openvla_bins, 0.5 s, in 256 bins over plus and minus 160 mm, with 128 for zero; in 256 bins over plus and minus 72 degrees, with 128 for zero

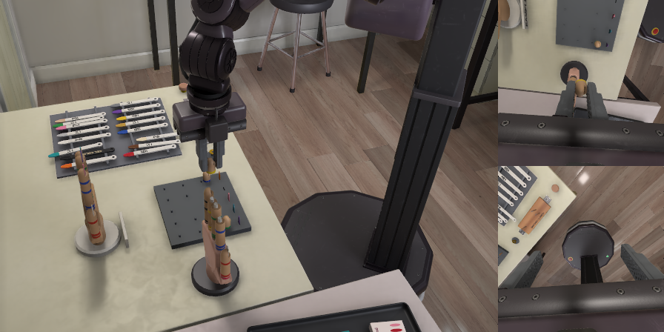R -47 -508 1315, -3 75 66, 37 -60 71, 110. L -66 -8 941, -3 75 66, 93 -22 29, 16. Base. Camera 1626, 3 -75 -66

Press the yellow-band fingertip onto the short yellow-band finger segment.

128 128 128 128 128 128 255 132 151 95 128 129 130 0 128 128 128
